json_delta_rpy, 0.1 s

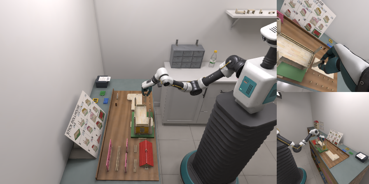R 548 -408 233, 3 -2 -100, 92 -40 4, 0, tips 15 36 125, 16 59 125, 7 44 64, -10 42 58, -22 41 52. Base. Camera 954 560 1119, -26 -73 -63, -94 33 0

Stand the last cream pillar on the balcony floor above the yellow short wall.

{"arm": {"position": {"x": 0.7, "y": 3.6, "z": -2.3}}}
